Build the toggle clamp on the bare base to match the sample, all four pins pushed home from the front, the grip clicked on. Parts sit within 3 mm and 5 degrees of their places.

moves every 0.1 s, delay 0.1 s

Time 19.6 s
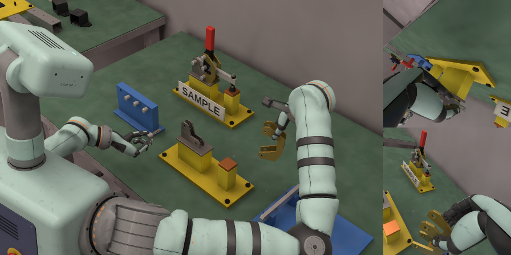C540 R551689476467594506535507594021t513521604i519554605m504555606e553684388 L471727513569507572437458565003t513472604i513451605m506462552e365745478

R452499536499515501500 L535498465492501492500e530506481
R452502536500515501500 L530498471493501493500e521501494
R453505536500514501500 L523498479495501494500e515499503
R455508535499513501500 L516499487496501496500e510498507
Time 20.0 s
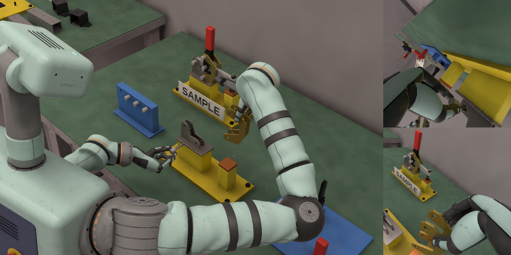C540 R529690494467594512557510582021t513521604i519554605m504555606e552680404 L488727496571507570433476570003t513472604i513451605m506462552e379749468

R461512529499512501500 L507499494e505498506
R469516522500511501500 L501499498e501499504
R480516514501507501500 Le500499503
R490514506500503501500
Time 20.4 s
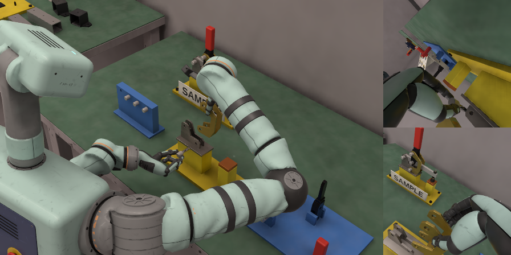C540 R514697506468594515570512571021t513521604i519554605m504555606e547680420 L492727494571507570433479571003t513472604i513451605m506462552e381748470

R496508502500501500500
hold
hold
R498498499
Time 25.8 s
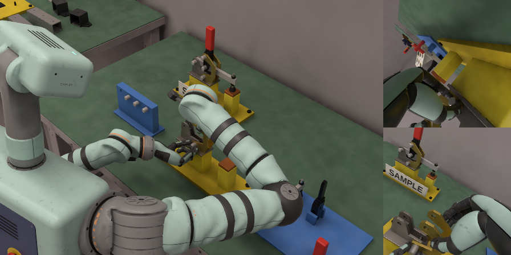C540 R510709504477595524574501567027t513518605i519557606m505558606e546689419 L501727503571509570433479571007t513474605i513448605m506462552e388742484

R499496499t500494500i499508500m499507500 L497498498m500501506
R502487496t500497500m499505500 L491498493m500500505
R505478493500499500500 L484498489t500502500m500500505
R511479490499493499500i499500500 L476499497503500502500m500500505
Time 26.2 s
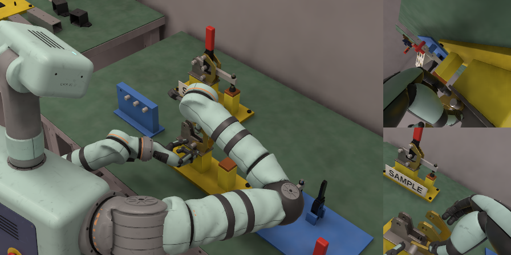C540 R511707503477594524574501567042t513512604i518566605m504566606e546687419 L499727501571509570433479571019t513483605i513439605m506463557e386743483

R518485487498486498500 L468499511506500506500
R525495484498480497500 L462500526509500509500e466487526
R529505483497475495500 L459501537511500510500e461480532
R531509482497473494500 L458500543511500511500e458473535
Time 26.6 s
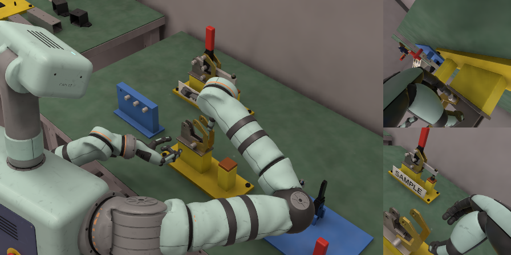C540 R519702497476596517560501580042t513512604i518566605m504567605e550685409 L486727505570509571435468569020t513483605i513438605m506463562e374741488

R531511482498473495500e502515473 L457500545511500511500
R530512481498472494500e500514478 L457500546512500511500
R530512481499472494500e499512483 L458500547512499511500
R530512482499472494500e498510488 L460499547512499511500
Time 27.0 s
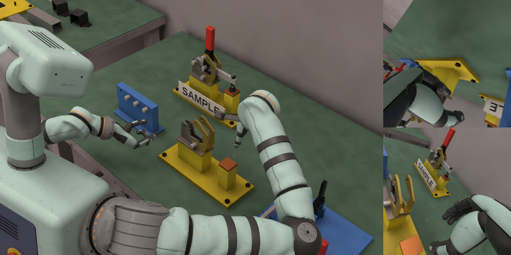C540 R533707489480598504522500598042t513512604i517566605m503567605e551691397 L468728524569508572442447562020t513483605i513438605m506463562e355728502

R529514482500472493500 L462500546512499511500
R529514482501472493500 L467500542510500510500
R529515481501473494500 L472500536508500509500
R529515481501473494500 L480499528507499507500
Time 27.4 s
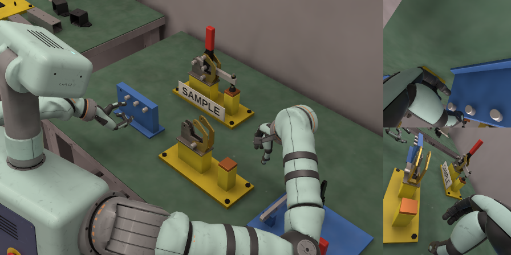C540 R545712482487599498485500599042t513512604i517566605m503567605e550695392 L453728542568507573451430552020t513483605i513438605m506463562e341709509

R528515482502473494500 L488498520505499504500
R524515484502475495500 L494499510
R520513487502479495500
R514510491501485496500
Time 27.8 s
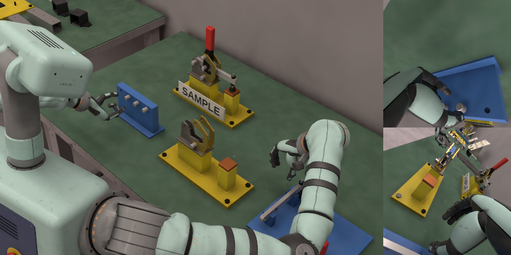C540 R558720475495600498447499585042t513512604i517566605m503567605e550697392 L445728554567506574457422545020t513483605i513438605m506463562e338702511

R508508493501490497500 L500498499
R503504496500494498500
hold
R499498500500500500500
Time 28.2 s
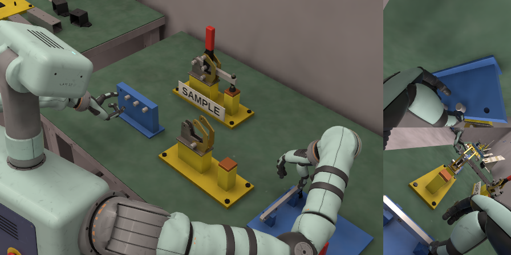C540 R564725471500600500430500571042t513512604i517566605m504567605e549698394 L445729554567506574457422545020t513483605i513438605m506463562e338702511

hold
R499500499t500503500i500497500m500497500 L500498500t500496500i500503500
R499507499t500505500i500495500m500495500 L505498504t500494500i500505500
R500515499t500505500i500495500m500495500 L509499509501500501500
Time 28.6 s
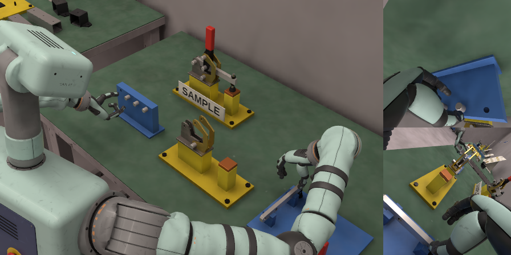C540 R564726471500600500429500571039t513513604i517565605m504565605e549698394 L446728554567506574457422545018t513482605i513439605m506463562e338702511

R500520499t500504500i500494500m500495500 L510499509t500495500i500505500
R499520499t500504500i500494500m500495500 L508498507500500500500t500495500i500505500
R499516499t500504500i500494500m500495500e495513503 Li500505500
R499512499t500504500i500494500m500495500 Lt500495500i500505500
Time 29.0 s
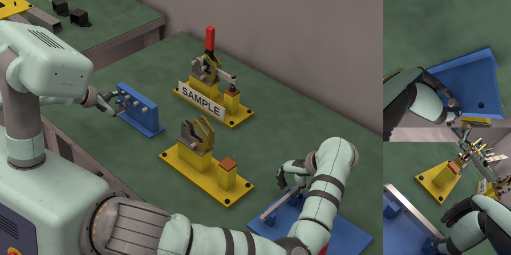C540 R564735471500600500430500571028t513518604i517558606m504559605e548702394 L450728558567506574458421545009t513476605i513445606m506463562e343703514

R498506499t500504500i500494500m500495500 L499499499t500495500i500506500
Rt500504500i500494500m500495500 Lt499495500i500506500
Rt500504500i500494500m500495500 Lt500499499i500502499
R500499500t500504500i500494500m500494500 Lt500494498i501506498
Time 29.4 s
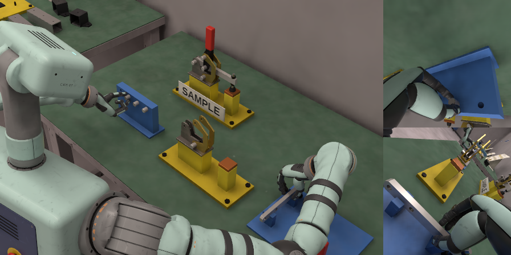C540 R564737471500600500430500571017t513522604i517551606m504553605e547705395 L450728558567506574458421545004t513472605i513449606m506463562e343703514

Rt500504500i500494500m500494500 Lt501489496i502510496m500500497
R499498499t500505500i500493500m500494500 Lt501487496i502512496
Rt500505500i500499499m500494500
Rt500501500i500499499m500494500 Li502512495m500500497
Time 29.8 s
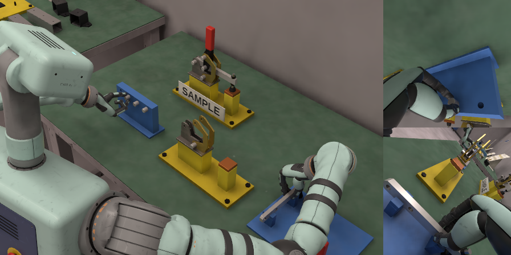C540 R564737471500600500430500571008t513526605i518546607m504547606e547705395 L450729558567506574458421545002t513471604i513450605m506463559e343703514

Rt501514495i499487495m500495497 Lt502488496
Rt503528487i498479490m501491494 Li502512496m500500497
Rt505538478i497473484m501488491
hold
Rt505538479i496472484m500487493 Lm500500498
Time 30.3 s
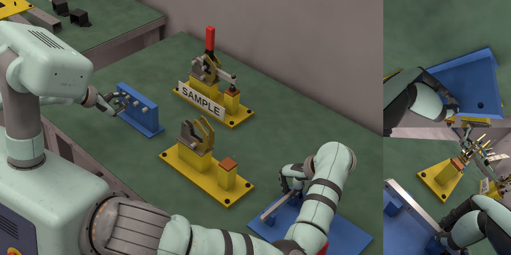C540 R564737471500600500430500571004t513528604i518544606m504545605e547705395 L450729558567506574458421545002t513471604i513450605m506463556e343703514

Rm502487493
hold
Lm500500498
hold
hold
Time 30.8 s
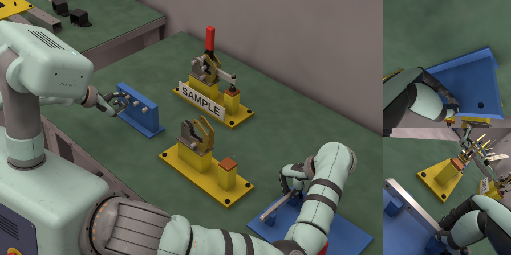C540 R564737471500600500430500571004t513529604i518544606m505545605e547705395 L450729558567506574458421545002t513471604i513450605m506463553e343703514

Rt506536478i497476487
hold
hold
Rt505536479
hold
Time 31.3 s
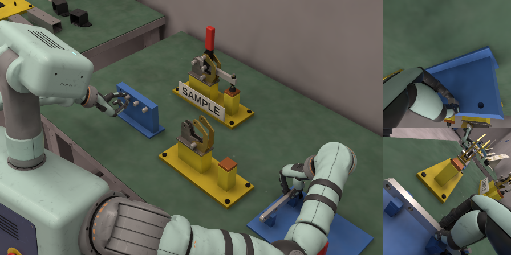C540 R564737471500600500430500571003t514529604i518545606m505546606e547705395 L450729558567506574458421545002t513471604i513450605m506463553e343703514

Rt504536479
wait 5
R500499499
hold
hold
R499488499500503500500 L493498492
R497477500500506500500 L486498485
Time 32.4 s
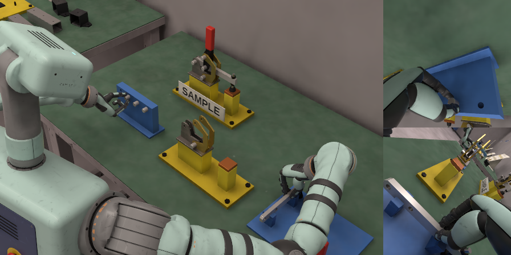C540 R564737471500600500430500571003t513529604i518545606m505546606e547705395 L449729558567506574458421545002t513471604i513450605m506463553e343703514

R492470503500511499500 L484497482e485500490
R486468506500518499500 L486497479499500498500e486502489
R480466509500523500500 L494495472495500495500e491508489
R477465512500525500500 L506494463492500492500
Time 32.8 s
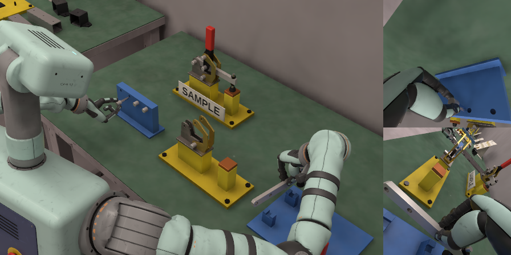C540 R560725473501600499447501585003t513529604i518545606m505546606e548701391 L444728549567506574456423546002t513471604i513450605m506463553e336703509

R475467513500526500500 L520492456490501489500
R474469514500526501500 L532490453488501487500
R473470514500526501500e505483510 L538489453487501486500
R472470515499526501500e504482516 L540489454487501486500
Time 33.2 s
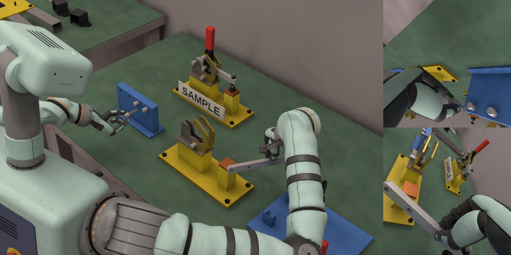C540 R549712480501600498484502599003t513529604i518545606m505546606e551693389 L455725530568507573445440558002t513471604i513450605m506463553e340714505

R471471515499526501500 L542489455487501486500
R469472516499526501500 L542488457488501487500e550541475
R468474516500526501500 L538490462489501488500e547534473
R468475516500526500500 L534491469490500489500
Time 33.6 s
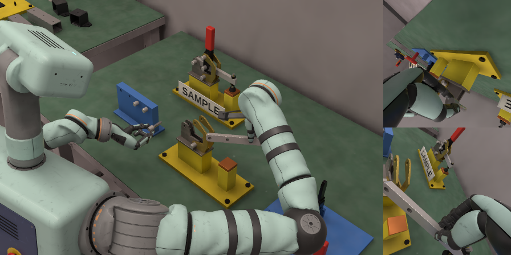C540 R536701487499600496524504597003t513529604i518545606m505546606e552684398 L473720511570507571435465568002t513471604i513450605m506463553e360734496

R468477517500525500500 L526493477493500492500
R468481517500525501500 L518495485495501495500
R471489515500522501500 L508498493498501497500
R476498512500518501500 L501498498
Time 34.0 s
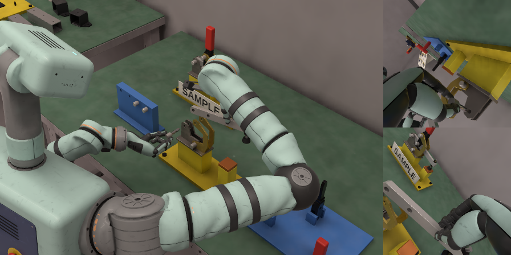C540 R525693493498600496555505584003t513529604i518545606m505546606e549670414 L484718503571506570432478570002t513471604i513450605m506463553e374742487

R484506507500513501500
R492509503501507500500
R497505500501503500500
hold
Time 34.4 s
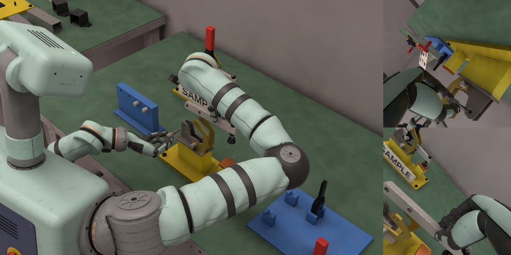C540 R518696497497600496570505571003t513529604i518545606m505546606e546666422 L484718503571506570432479571002t513471604i513450605m506463553e374742487

hold
R499498499
hold
R499500498502500500500
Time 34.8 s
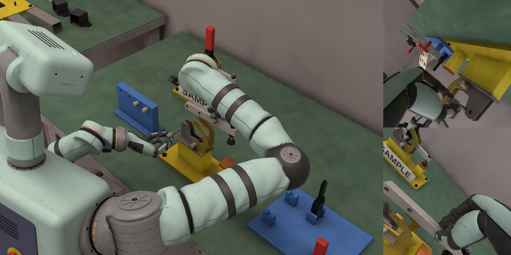C540 R518697497497600497571505570003t513529604i518545606m505546606e546666423 L485718503571505570432479571002t513471604i513450605m506463553e374742487

R499503498504500499500
R499506498505501499500
R498509498505501500500e502515497
R499514498501501502500e501517498
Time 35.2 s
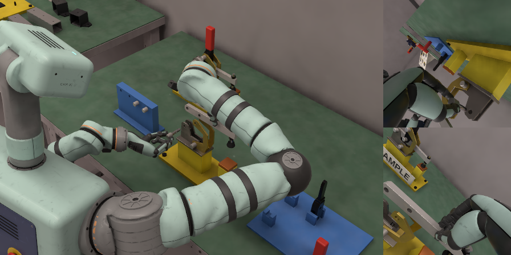C540 R517699497498600502572500570003t513529604i518545606m505546606e547668421 L485718503571505570432479571002t513471604i513450605m506463553e374742487

R499518499498500503500
R499517500497500503500
R499514499497500503500
R499507499498500502500
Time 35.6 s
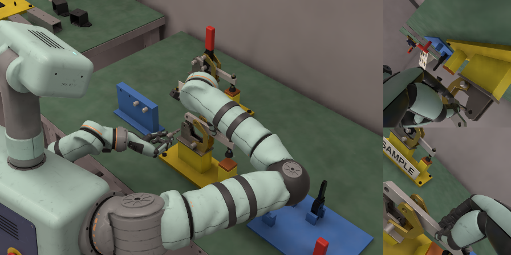C540 R517708497493600500572505569003t513529604i518545606m505546606e547675421 L485718503571506570432479571002t513471604i513450605m506463553e374742487

R499502500
R500499500
R500498500
R500498500
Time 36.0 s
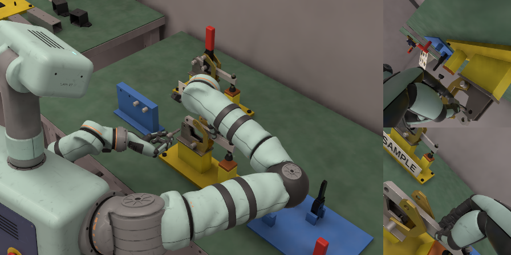C540 R518710497492600498572507569003t513529604i518545606m505546606e547676421 L485718503571505570432479571002t513471604i513450605m506463553e374742487

R500498500
R500498500
R500498500
R499498499502500498500
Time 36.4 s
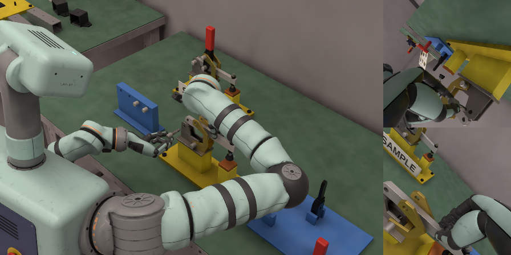C540 R518710497492600498572507569003t513529604i518545606m505546606e547677421 L485718503571505570432479571002t513471604i513450605m506463553e374742487

R498499498504500497500
R497500498504500496500
R497501497504500495500
R497503497505500495500
